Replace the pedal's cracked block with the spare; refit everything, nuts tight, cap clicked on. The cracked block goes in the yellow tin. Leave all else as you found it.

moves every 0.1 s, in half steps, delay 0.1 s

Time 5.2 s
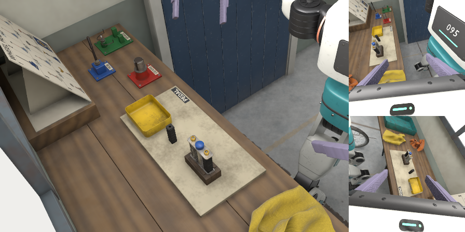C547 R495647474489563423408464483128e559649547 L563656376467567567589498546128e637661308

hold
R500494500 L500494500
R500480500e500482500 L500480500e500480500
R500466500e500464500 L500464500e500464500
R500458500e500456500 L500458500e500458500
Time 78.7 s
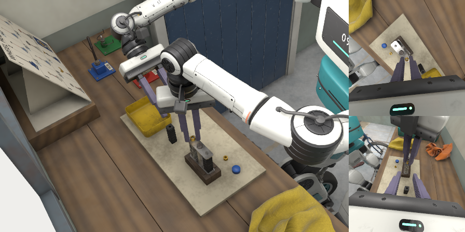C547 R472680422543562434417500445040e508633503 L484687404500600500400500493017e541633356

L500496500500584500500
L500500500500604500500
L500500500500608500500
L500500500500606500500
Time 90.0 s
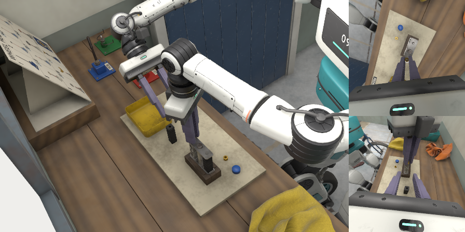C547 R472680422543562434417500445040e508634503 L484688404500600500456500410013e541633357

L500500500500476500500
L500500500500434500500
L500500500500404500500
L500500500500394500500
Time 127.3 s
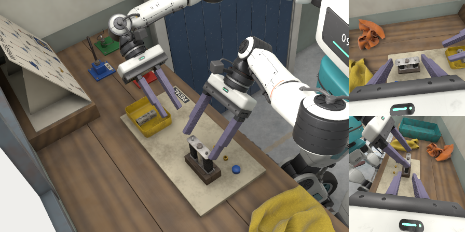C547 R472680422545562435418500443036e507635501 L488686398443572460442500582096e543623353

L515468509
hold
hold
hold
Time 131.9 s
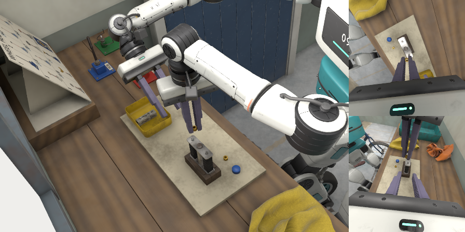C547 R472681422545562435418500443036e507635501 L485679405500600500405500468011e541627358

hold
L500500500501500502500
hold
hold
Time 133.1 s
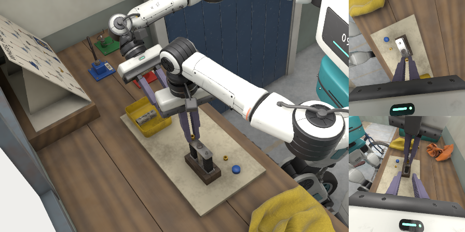C547 R472680422545562435418500443036e507635501 L484687404500600500406501465011e541631357

hold
hold
L500502500500544500500
L500504500500588500500
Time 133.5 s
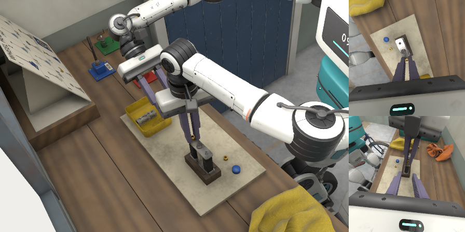C547 R472680422545562435418500443036e507635501 L484687404500600500405500469011e541631357

L499504498500604500500
L499504498500604500500
L499504498500604500500
L500504500500604500500
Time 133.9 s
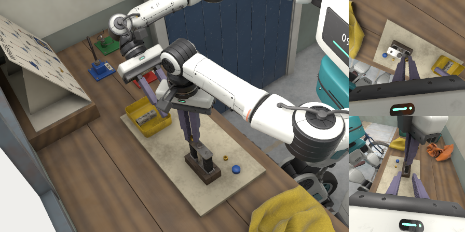C547 R472680422545562435418500443036e507635501 L484687404500600500410500544011e541631356

L500504500498604501500
L499504498498604501500
L499504498500604500500
L499504498500604500500
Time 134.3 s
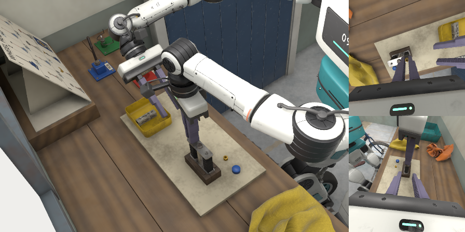C547 R472680422545562435418500443036e507635501 L484687404500600500467500595011e541631356

L499504498500604500500
L499504498500604500500
L499504498500604500500
L499504498498606501500
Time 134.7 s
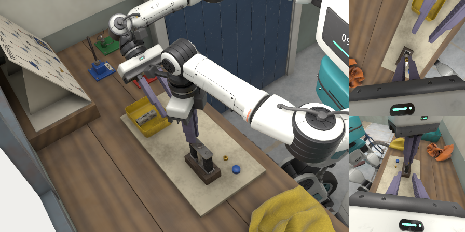C547 R472680422545562435418500443036e507635501 L484687404500600500543500590011e541632356

L499504498498606501500
L499504498500604500500
L499504498500604500500
L499504498500604500500
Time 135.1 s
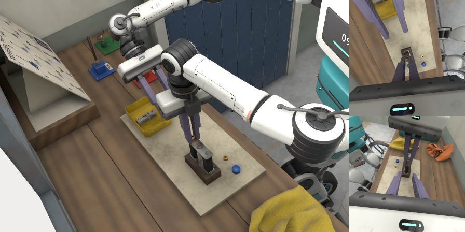C547 R472680422545562435418500443036e507635501 L484687404500600501594500533011e541632356

L499504498498604501500
L499504498498604501500
L499504498500604500500
L499504498500604500500
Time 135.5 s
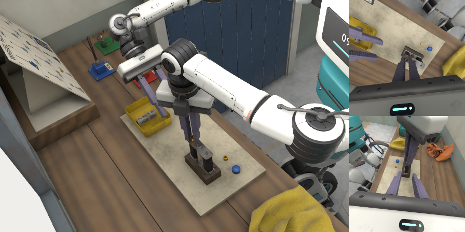C547 R472680422545562435418500443036e507635501 L484687404500600500590500457011e541632356

L499504498498604501500
L499504498498604501500
L497504499500604500500
L499504498500604500500
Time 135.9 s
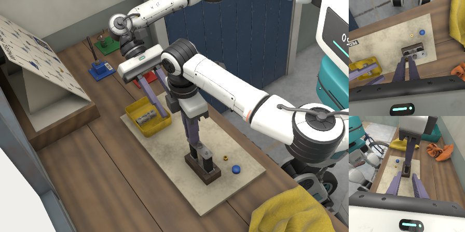C547 R472680422545562435418500443036e507635501 L484687404500600500534500406011e541632356

L500504500500606500500
L499504498498598501500
L499504498500560500500
L499504498500522500500
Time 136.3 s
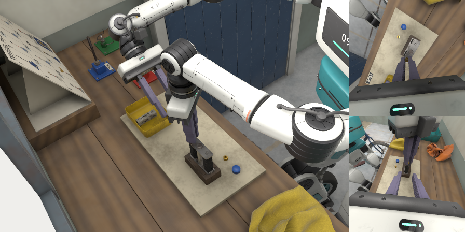C547 R472680422545562435418500443036e507635501 L484687404500600500463500407011e541632356

hold
hold
L499504498500498500510
L499504498500498500506
hold
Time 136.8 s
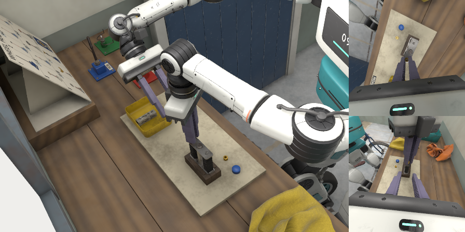C547 R472680422545562435418500443036e507635501 L484687404500600500459501409011e541632356

hold
L500500500
L500494500
L500490500500492500500
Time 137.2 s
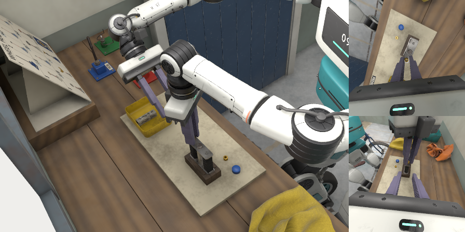C547 R472680422545562435418500443036e507635501 L484688404500600500459500409017e541632356

L500494500500456500500
L499498503500416500500
L500500500500396500500
L500500500500394500500
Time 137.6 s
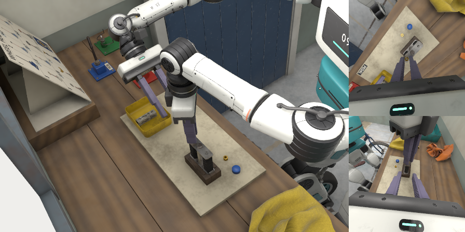C547 R472680422545562435418500443036e507635501 L484687404500600500500500400017e541631356

L500500500500394500500
L500500500500392500500
L500500500500392500500
L500498500500392500500
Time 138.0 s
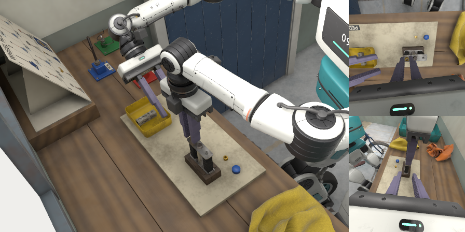C547 R472680422545562435418500443036e507635501 L484687404500600500572500431017e541631356

L500498500500394500500
L500500500500394500500
L500500500500392500500
L500500500500392500500
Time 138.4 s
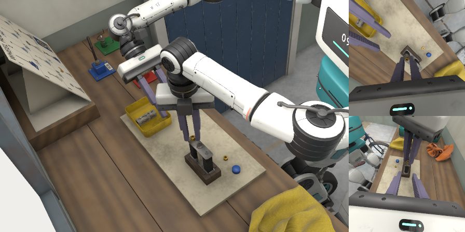C547 R472680422545562435418500443036e507635501 L484687404500600500600500504017e541630356

L500500500500394500500
L500502500500394500500
L500500500500392500500
L500500500500392500500e500506500
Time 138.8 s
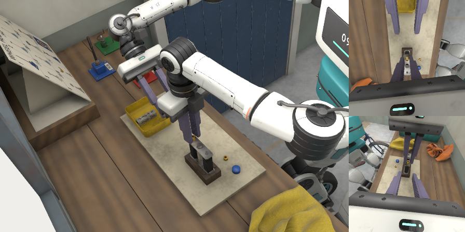C547 R472680422545562435418500443036e507635501 L484687404500600500566500575017e541630357

L500500500501392502500
R500500500 L500502500500392500500
L500498500500394500500
L500500500500394500500
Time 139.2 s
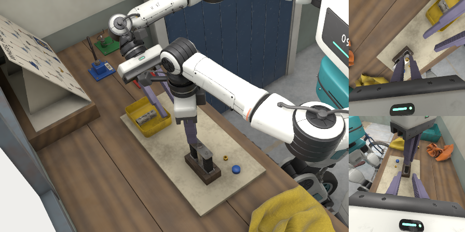C547 R472680422545562435418500443036e507636501 L484687404500600500491500600017e541631356

L500500500500392500500
L500500500500392500500
L500500500500394500500
L500500500500394500500
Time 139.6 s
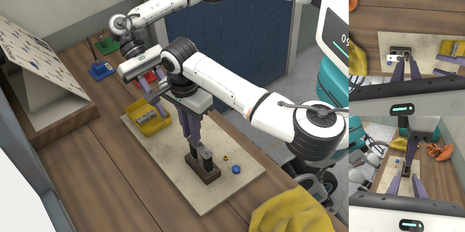C547 R472681422545562435418500443036e507636501 L484687404500600500422500563017e541630356

L500500500500392500500
L500502500500400500500
L500506500500438500500
L500508500500476500500
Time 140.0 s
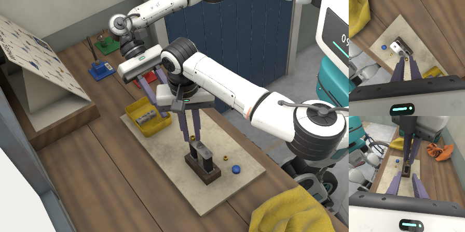C547 R472681422545562435418500443036e507636501 L484687404500600500400500494017e541630356

L500506500
hold
hold
L500500500500502500483
hold
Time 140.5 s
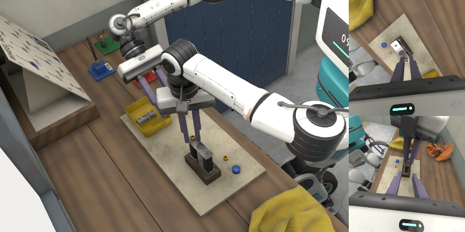C547 R472681422545562435418500443036e507636501 L484688404500600500401500489017e541630356

hold
hold
hold
hold
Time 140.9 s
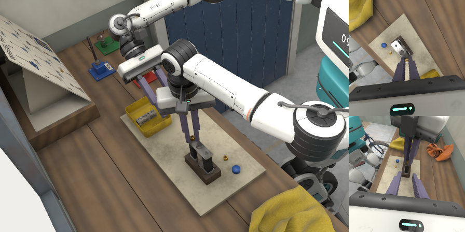C547 R472681422545562435418500443036e507636501 L484688404500600500401500490011e541630356

L500500500500506500500
L500500500500544500500
L500500500500586500500
L500500500500604500500
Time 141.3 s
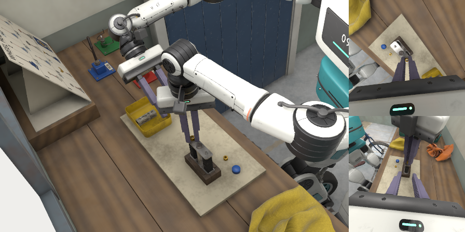C547 R472681422545562435418500443036e507636501 L484688404499600500400499503011e541630356

L500500500500606500500
L500500500499606498500
L500500500499606498500
L500500500500608500500
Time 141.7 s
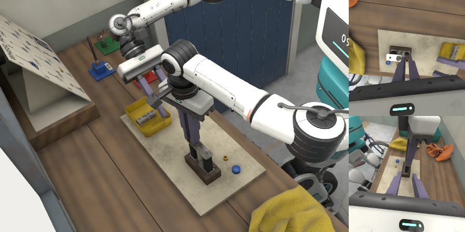C547 R472681422545562435418500443036e507636501 L484688404500600500425499566011e541631356

L500502500500608500500
L500502500500608500500
L500500500500608500500
L500500500500606500500
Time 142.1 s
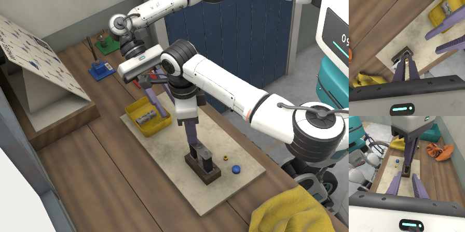C547 R472680422545562435418500443036e507636501 L484688404500600500506500600011e541631356

L500502500500606500500
L500502500500608500500
L499502498500608500500
L499502498500606500500
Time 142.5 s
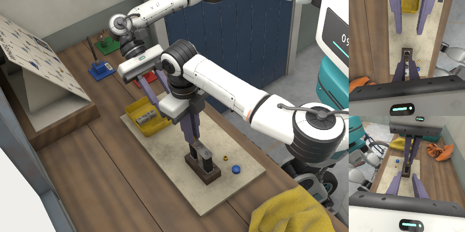C547 R472680422545562435418500443036e507636501 L484688404500600500569500572011e541631356

L499502498500606500500
L499502498498608501500
L500502500498608501500
L499502498498608501500
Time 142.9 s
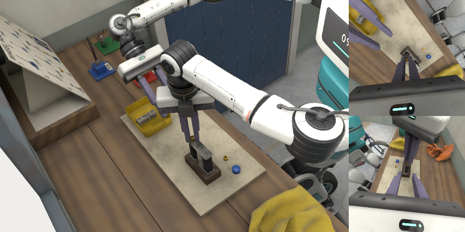C547 R472681422545562435418500443036e507636501 L484688404500600500600500490011e541632356

L499502498500608500500
L499502498500606500500
L500502500498606501500
L500502500498608501500
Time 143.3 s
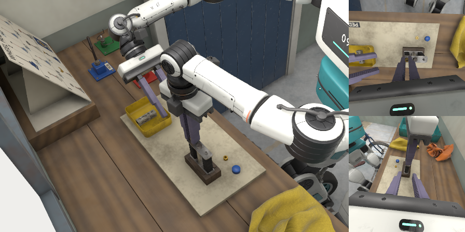C547 R472681422545562435418500443036e507636501 L484688404500600501562500421011e541632356

L497502499500608500500
L497502499500606500500
L500502500498600501500
L500502500498564501500
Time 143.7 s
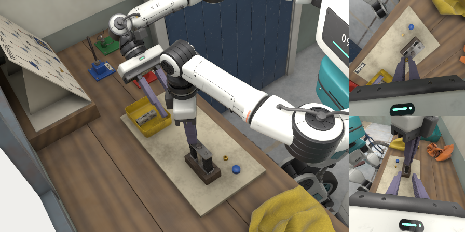C547 R472680422545562435418500443036e507636501 L484688404501600501486501401011e541632356

hold
hold
hold
L498502501500500500510
L498502501500500500506
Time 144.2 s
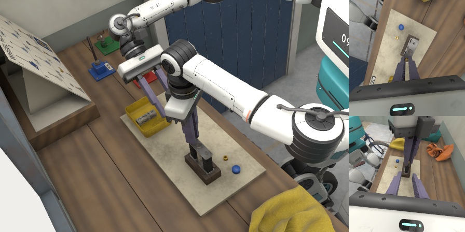C547 R472680422545562435418500443036e507636501 L484688404500600500459500409011e541632356

hold
hold
hold
L500500500
L500496500
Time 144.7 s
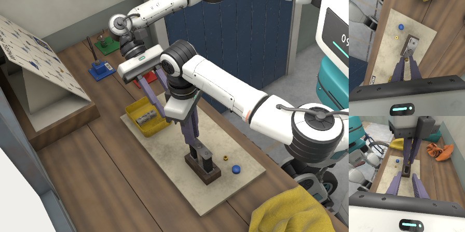C547 R472681422545562435418500443036e507636501 L484688404500600500459500409017e541632357

L500490500
L500490500500476500500
L500494500500434500500
L500498500500404500500
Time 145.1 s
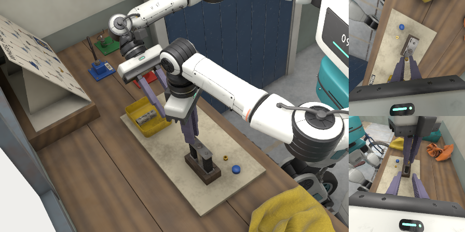C547 R472681422545562435418500443036e507636501 L484687404500600500466500406017e541631357

L500500500500394500500
L500500500500392500500
L500500500500392500500
L500500500500392500500
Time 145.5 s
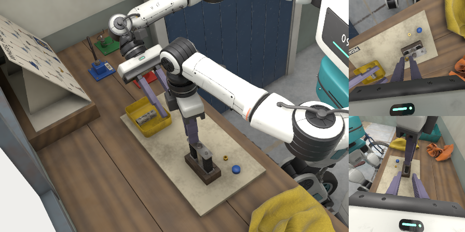C547 R472681422545562435418500443036e507636501 L484687404500600500540500408017e541631357

L500500500500394500500
L500500500500394500500
L500500500500392500500
L500500500500392500500
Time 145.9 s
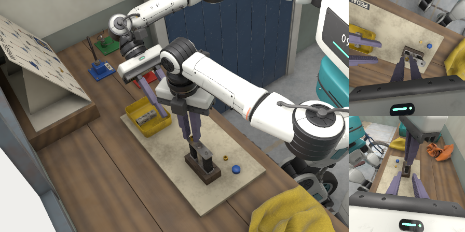C547 R472681422545562435418500443036e507636501 L484687404500600500594500465017e541630357

L500500500500394500500
L500500500500394500500
L500500500500392500500e498506501
L500500500500392500500
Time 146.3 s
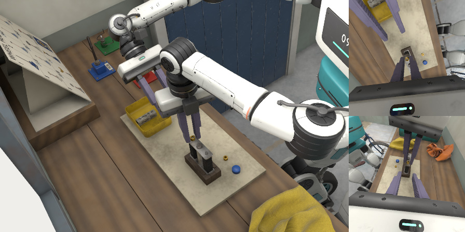C547 R472681422545562435418500443036e507636501 L484687404500600500590500543017e541630357

L500502500500394500500
L500500500500394500500
L500500500500392500500
L500500500500392500500
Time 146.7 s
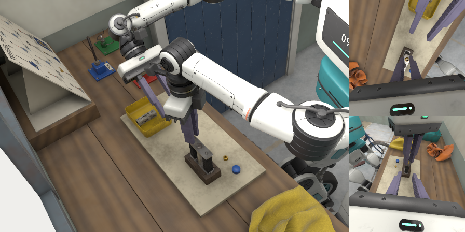C547 R472681422545562435418500443036e507635501 L484687404500600500531500595017e541631357

L500500500500392500500
L500500500500394500500
L500500500500394500500
L500500500500392500500
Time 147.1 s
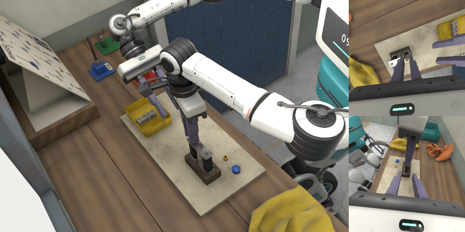C547 R472681422545562435418500443036e507635501 L484687404500600500453500588017e541630356

L500500500500392500500
L500500500500392500500
L500500500500394500500
L500502500500418500500
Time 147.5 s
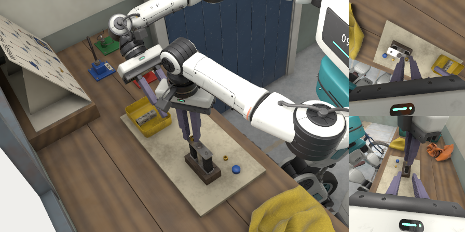C547 R472681422545562435418500443036e507635501 L484687404500600500404500527017e541630356

L500506500500460500500
L500508500
hold
hold
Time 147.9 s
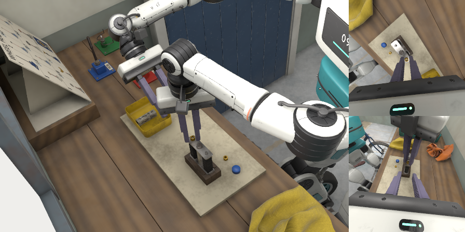C547 R472681422545562435418500443036e507635501 L484688404499600500401499490017e541630356

hold
L500500500500500500483
hold
hold
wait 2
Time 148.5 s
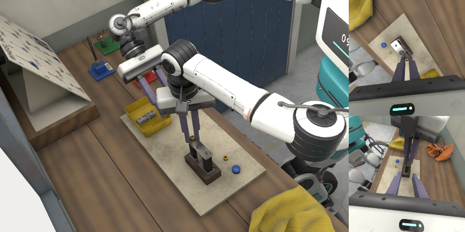C547 R472681422545562435418500443036e507635501 L484688404499600500401500490011e541630356

hold
L500500500500524500500
L500500500500566500500
L500500500500596500500
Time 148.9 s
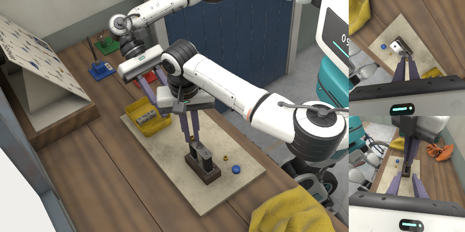C547 R472681422545562435418500443036e507635501 L484688404499600500400499504011e541630356

L500500500500606500500
L500502500500608500500
L500502500500608500500
L500502500498606501500
